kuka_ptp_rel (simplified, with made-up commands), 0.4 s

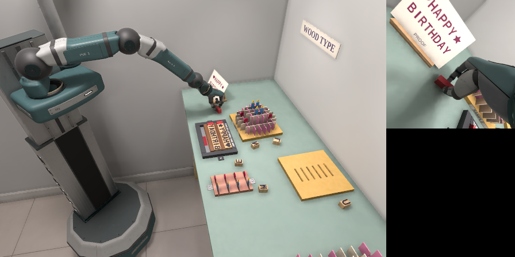R joints -59 80 57 3 -8, 430 627 27, 10 0 -100, 42 91 4, 4, tips 15 34 123, 17 61 125, 7 45 62. Torso joints 817. Base. Camera 1028 -271 824, -49 57 -66, 78 62 -5

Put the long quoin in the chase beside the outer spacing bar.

PTP_REL {A1 2.30, A2 -6.92, A3 9.07, A4 -2.13, A5 -0.22}
GRIP(0.0)
